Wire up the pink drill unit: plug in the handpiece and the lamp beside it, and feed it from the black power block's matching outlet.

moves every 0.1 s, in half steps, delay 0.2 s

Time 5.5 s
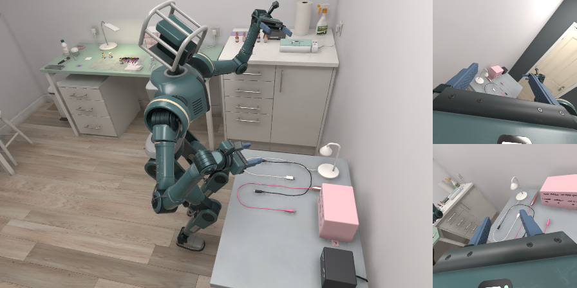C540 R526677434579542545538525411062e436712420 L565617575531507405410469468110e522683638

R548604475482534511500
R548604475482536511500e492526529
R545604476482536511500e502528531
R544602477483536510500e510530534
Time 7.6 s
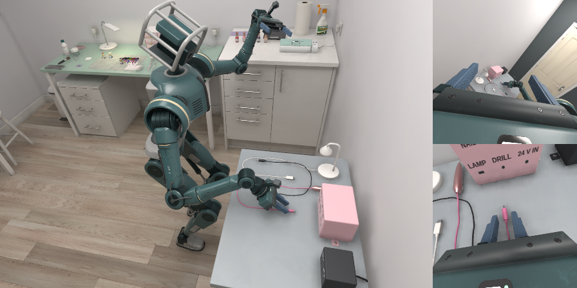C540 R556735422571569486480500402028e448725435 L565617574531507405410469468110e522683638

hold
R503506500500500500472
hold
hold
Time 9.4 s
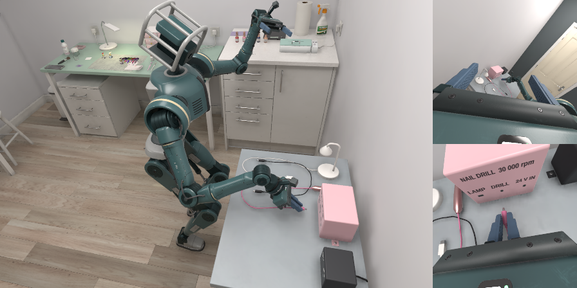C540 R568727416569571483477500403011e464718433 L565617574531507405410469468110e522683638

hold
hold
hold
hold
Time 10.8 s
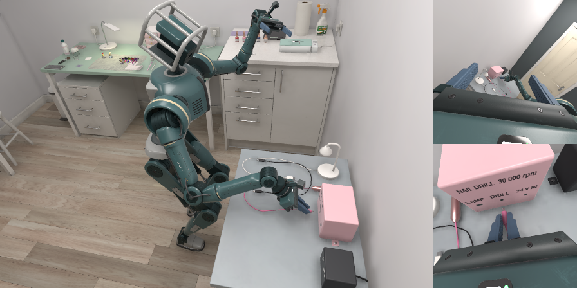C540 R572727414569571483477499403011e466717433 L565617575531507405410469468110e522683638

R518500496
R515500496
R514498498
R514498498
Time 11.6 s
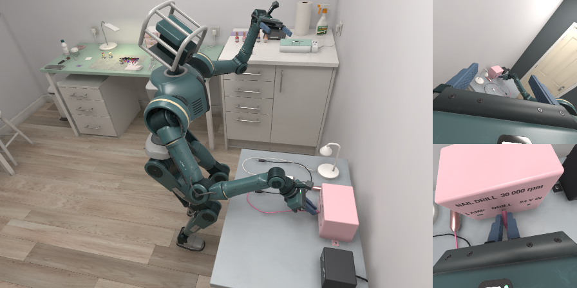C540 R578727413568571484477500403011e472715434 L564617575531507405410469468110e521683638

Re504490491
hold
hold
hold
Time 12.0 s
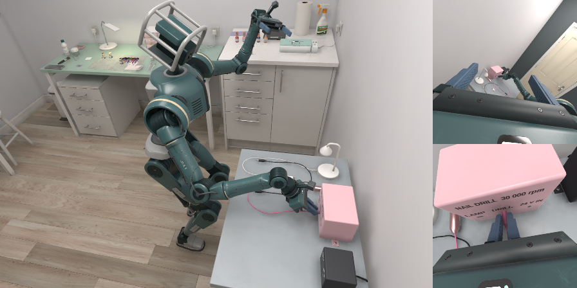C540 R579728413567572484477500403011e472713432 L564617575531507405410469468110e522683638

R509498494
R505498496
R501498498
R497500500
R497500500
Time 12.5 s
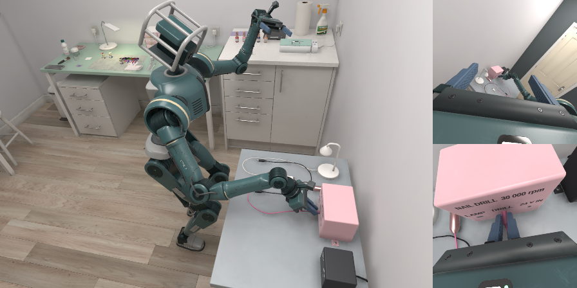C540 R579728413568571484477500403011e472714431 L565617575531507405410469468110e522683638

hold
hold
hold
R500500500500500500517
hold
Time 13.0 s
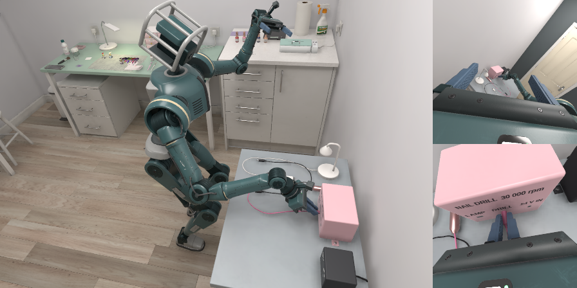C540 R579728413569570483477500403012e471714432 L565617574531507405410469468110e522683638

hold
hold
R497498500
R483486503
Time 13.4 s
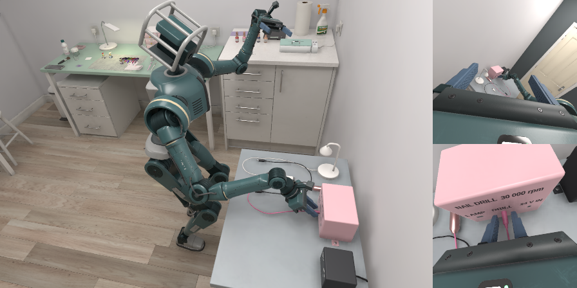C540 R579728413569570483477500403028e471714432 L565617574531507405410469468110e522683638

R469470509502500501521
R452454522
R445448539
R449462564500502500500
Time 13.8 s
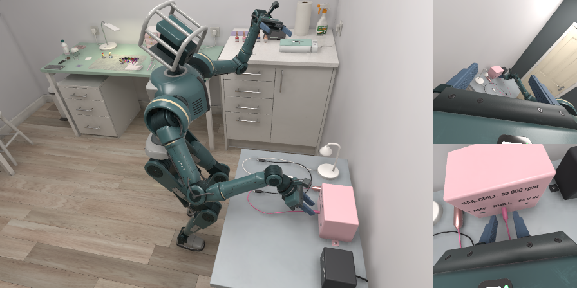C540 R571721416569571484477500403047e467714430 L565617574531507405410469468110e522683638

R458482588e485524521
R469496601e492526529
R474500604500500500500e495514514
R476502604e498500499
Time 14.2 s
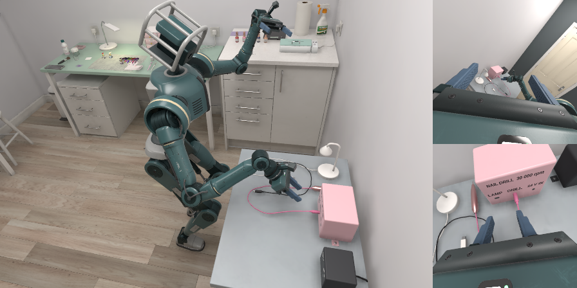C540 R563717431569571483476500403049e463718432 L565617575531507405410469468110e522683638

R476504604e505488486
R476504604500502500500e516478482
R477508600e525476483
R483524584e524472480
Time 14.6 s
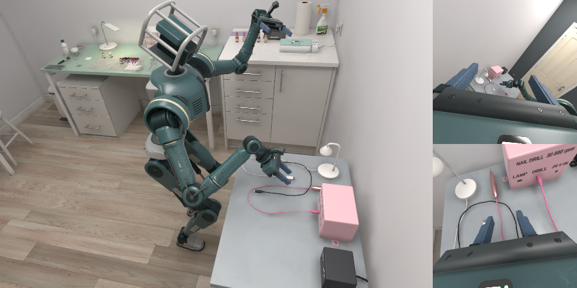C540 R557718456569570482475500403049e464716430 L565617574531507405410469468110e522683638

R493542564e522460469
R500546534e514458468
R503538510e504468474
R503522500e501484486
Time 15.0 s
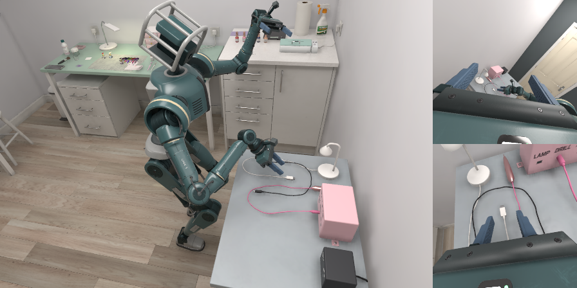C540 R556725467568571482475500403049e469709425 L565617575531507405410469468110e522683638

Re500494493
R500502500
hold
R502502501500500500484
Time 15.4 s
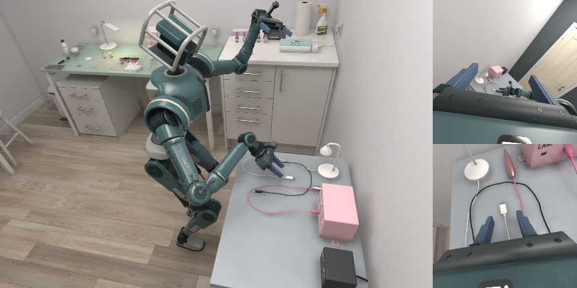C540 R556727467568571483475500403049e469707423 L565617575531507405410469468110e522683638

R513512499e506496499
R524526498e508492499
R529534494500498500500e510490497
R531534495e511490498
R528530496500498500500e511492498
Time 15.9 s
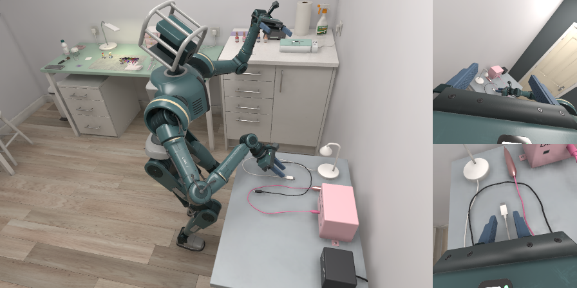C540 R560732466568571483476500403033e470706423 L565617575531507405410469468110e521683638

R524524498e510494500
R511516498500498500500e506496499
hold
hold
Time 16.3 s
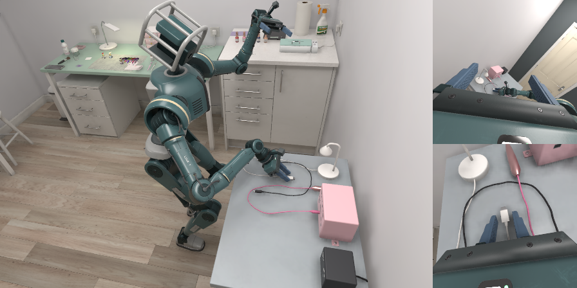C540 R564736466569571484477500403032e472704423 L565617575531507405410469468110e521683638

R501504498500500500467
hold
hold
hold
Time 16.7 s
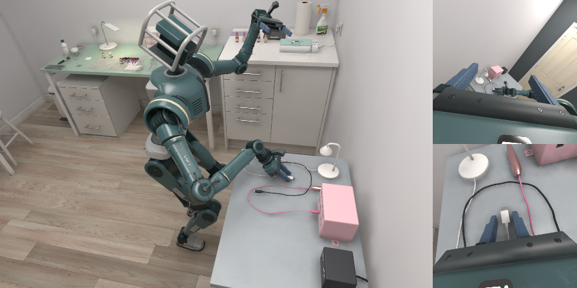C540 R565736466569570485478501403024e472704423 L565617575531507405410469468110e522683638

hold
hold
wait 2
R501480491
R502456484
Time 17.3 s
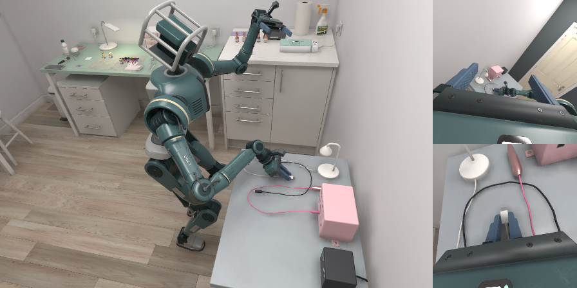C540 R565736466569570485478501403016e472704423 L565617575531507405410469468110e522683638

R505428469
R505420449
R506436420
R506466400500502500500
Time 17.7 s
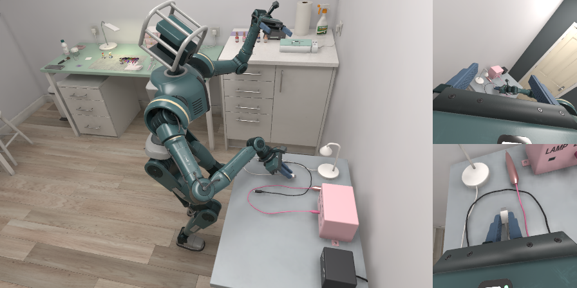C540 R566724460569571484477500403016e473699419 L565617575531507405410469468110e522683638

R507488389
R508500390
R521518406
R532532429
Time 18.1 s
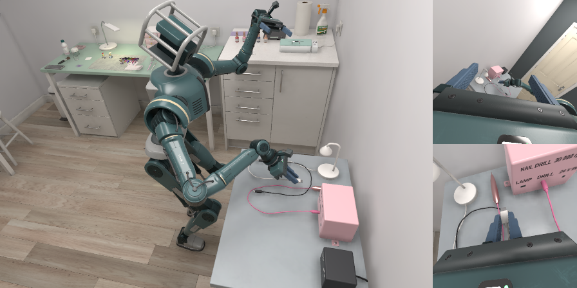C540 R567720438569571484477500403016e464692411 L565617575531507405410469468110e522683638

R534538460
R527530483
R517518497
hold
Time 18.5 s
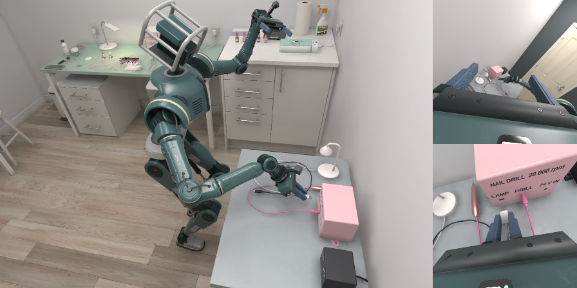C540 R574726428569571484477500403016e465693412 L565617574531507405410469468110e522683638

R500500500
hold
R500500500
R507500500
R512502501
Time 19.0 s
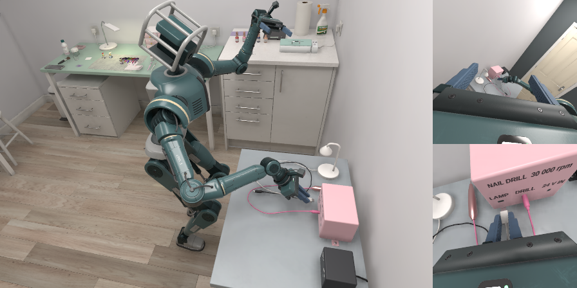C540 R575727428569570484477500403016e466693413 L565617574531507405410469468110e522683638

R517502500
R518502499
R518500499
R514500498
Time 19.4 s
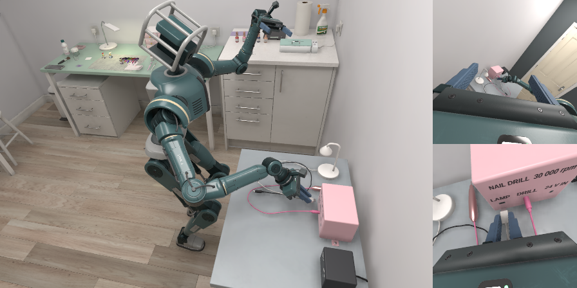C540 R578727428569570484477500403016e468694414 L565617575531507405410469468110e522683638

R514500495
R514498495
R515498496
R519498494
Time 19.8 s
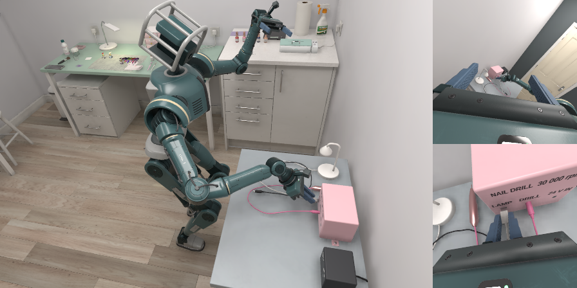C540 R580728428569571484477500403016e471694415 L565617575531507405410469468110e522683638

R521498495
R519498494
hold
hold
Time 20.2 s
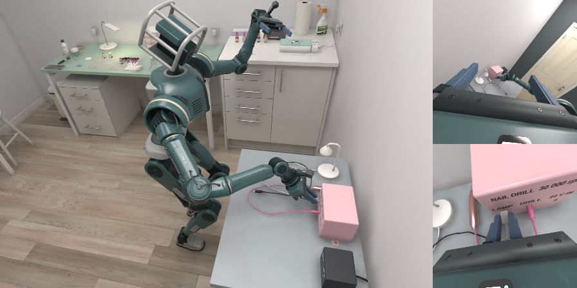C540 R581728427568572484477500403016e472693416 L564617575531507405410469468110e522683638

R516498495499500494500
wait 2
R512498497
R507498497
R501498498
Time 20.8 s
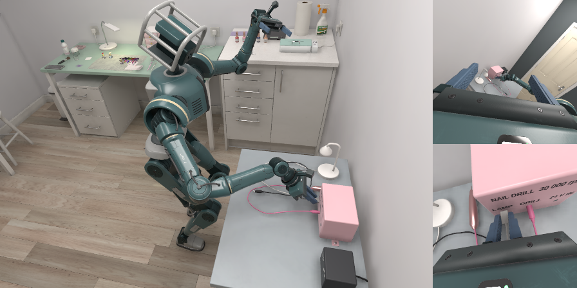C540 R581728427568572484477500403016e472693416 L564617575531507405410469468110e522683638

R497500500e495494494
hold
hold
hold
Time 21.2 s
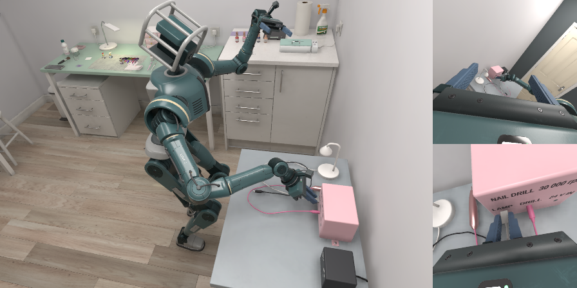C540 R581728427569570484477500403016e471693415 L565617575531507405410469468110e522683638

hold
R500500500500500500517
hold
hold
hold
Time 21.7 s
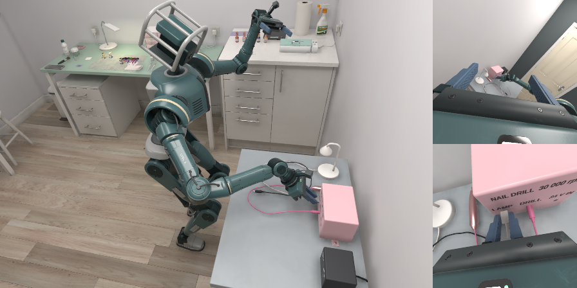C540 R581728427569570484477500403026e471693415 L565617575531507405410469468110e522683638

R497498500
R482482504
R464466509500496500511
R448452517499478502500
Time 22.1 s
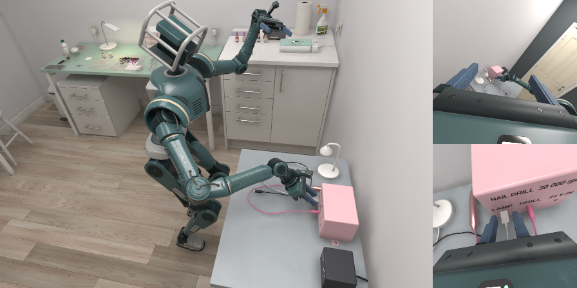C540 R581727427569570484477500403033e470692414 L565617574531507405410469468110e522683638

R440450525500458503500
R443460530500442503500
R452474529498434503500
R460484528498430503500
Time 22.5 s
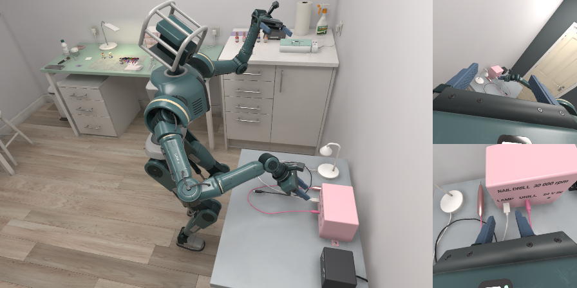C540 R568717432570571501502500400044e459685407 L565617575531507405410469468110e522683638

R466486527498430503500
R467490525499430504500
R465492524499430504500
R464494526500430503500
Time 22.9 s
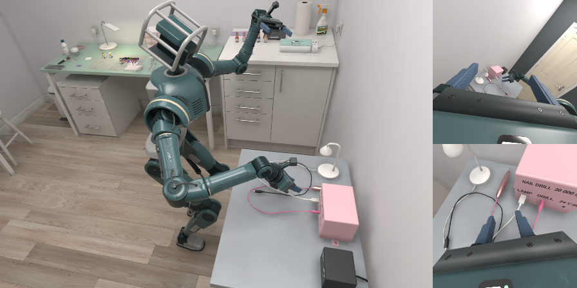C540 R561714438560573533550498413044e454681404 L565617575531507405410469468110e522683638

R464494526499430502500
R464494523498428503500
R465496521498428503500
R469498519498430503500
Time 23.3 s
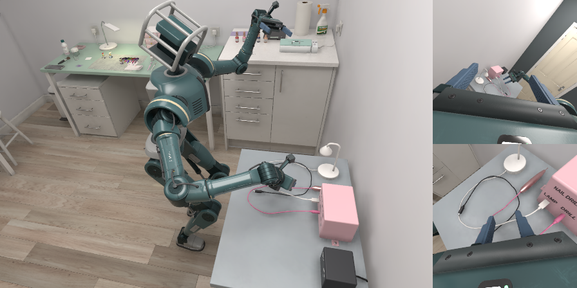C540 R553713442536574557585499448044e459682406 L565617574531507405410469468110e522683638

R470500518497430500500
R472502514497430500500
R475506511497430500500
R477506511496432499500
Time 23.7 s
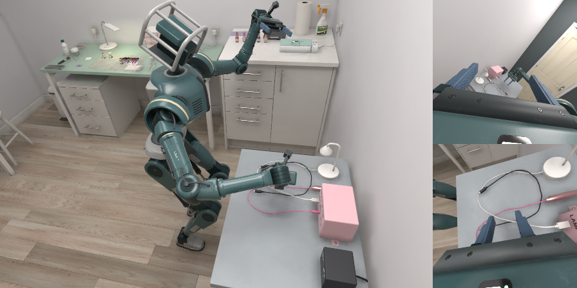C540 R547712445508575565599499489044e470682410 L565617574531507405410469468110e522683638

R479508509496432499500e559484528
R480508508496430499500e556468526
R482508504496430499500e554456524
R485508504497430498500e548454525
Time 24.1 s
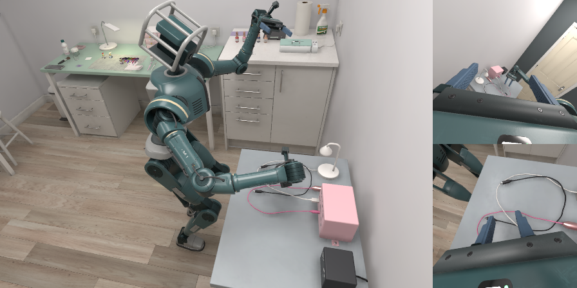C540 R543714447477577560593499538044e482679416 L565617574531507405410469468110e522683638

R486510502497432498500e546456526
R487514501497432498500e540458527
R487518498497430498500e533460526
R487528498497432498500e533464526
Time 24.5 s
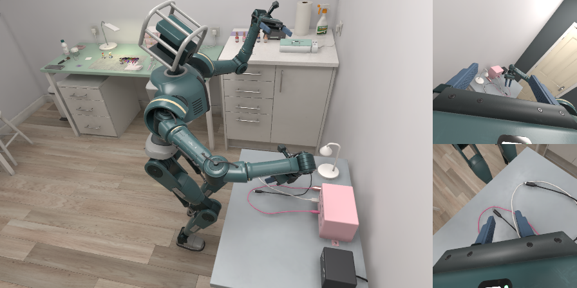C540 R539716448452578540563499577044e492670421 L565617574531507405410469468110e522683638

R488538496497438498500e524472522
R491542496498452499500e520480520
R494536495498468499500
R497522498498484499500
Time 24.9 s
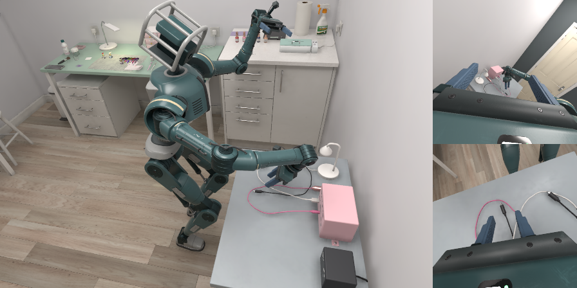C540 R537723447441580513522500598044e497664426 L565617575531507405410469468110e522683638

hold
hold
hold
R489514502500502500477
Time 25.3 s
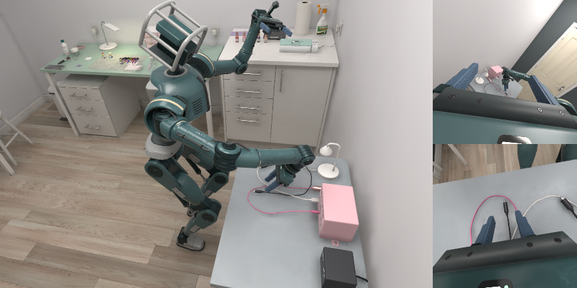C540 R536726447440580507511500599044e498664427 L565617574531507405410469468110e521683638

R478530504
R469540505502504501500
R471540506
R474536506500504500500
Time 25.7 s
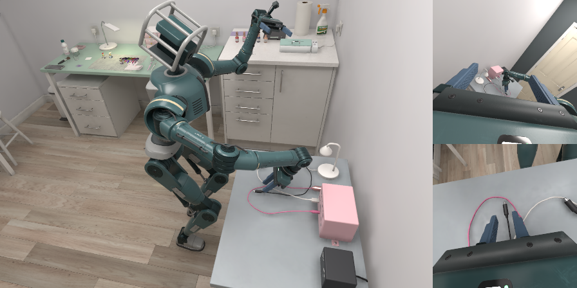C540 R531732448440580508513500599021e495666424 L565617575531507405410469468110e521683638

R478528504
R486516502
hold
hold
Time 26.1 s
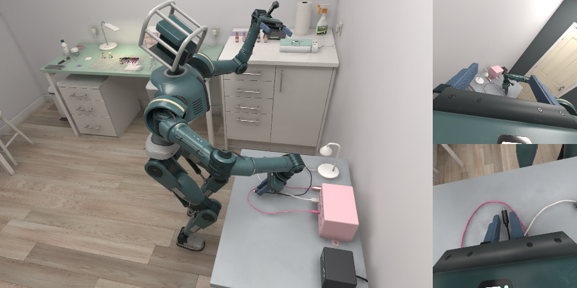C540 R528737448440580509515500599021e493669422 L565617574531507405410469468110e522683638

R500502500500500500479
hold
hold
hold
hold
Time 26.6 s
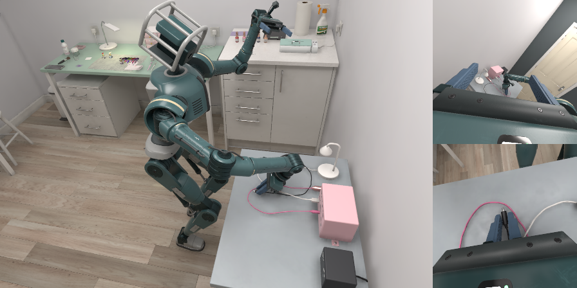C540 R528737449440580509515500599011e493669422 L565617575531507405410469468110e521683638

hold
hold
R505478494500508500500
R508452489500518500500
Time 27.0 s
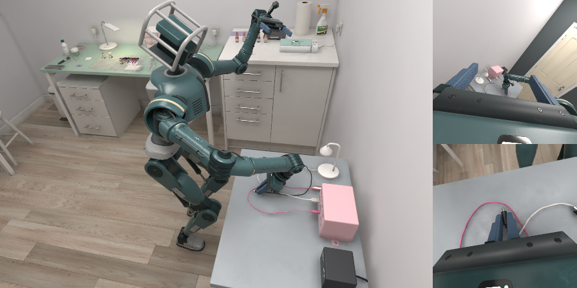C540 R528737449440580509515500599010e493669422 L565617575531507405410469468110e521683638

R513430482501534498500
R515428479501548498500
R516444477502560501500
R514464478502566501500
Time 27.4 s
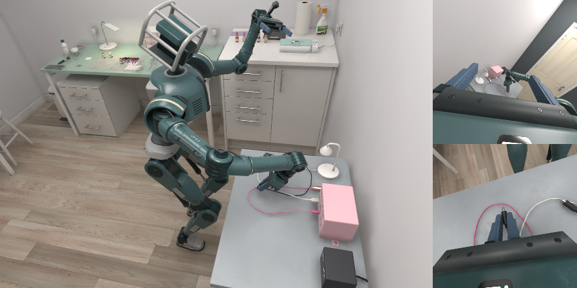C540 R531723445446580525541500591011e489664418 L565617575531507405410469468110e522683638

R512480479500570500500e456490468
R512486479500570500500e454490469
R514492481501568498500
R514496478501568498500
